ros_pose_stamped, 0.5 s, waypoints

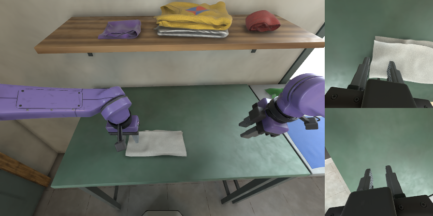R 396 -282 112, 20 18 -96, 97 -14 18, 30. L 403 122 41, 7 -4 -100, -2 -100 4, 40. Base. Head 0 48. Camera 129 0 518, 67 0 -74, 0 -100 0
right_pose: {position: {x: 0.3958, y: -0.2819, z: 0.1120}, orientation: {x: -0.744, y: -0.655, z: -0.135, w: 0.001}}
right_gripper: {position: 0.0300}
left_pose: {position: {x: 0.4032, y: 0.1218, z: 0.0405}, orientation: {x: 0.999, y: -0.009, z: 0.033, w: 0.018}}
left_gripper: {position: 0.0401}
base: {forward: 0.0000, left: 0.0000, turn_left: 0.000}
head: {pan: 0.000, tilt: 0.837}

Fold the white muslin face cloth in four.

right_pose: {position: {x: 0.3959, y: -0.2819, z: 0.1119}, orientation: {x: -0.744, y: -0.654, z: -0.135, w: 0.001}}
left_pose: {position: {x: 0.4036, y: 0.1204, z: 0.0097}, orientation: {x: 0.999, y: -0.008, z: 0.038, w: 0.023}}
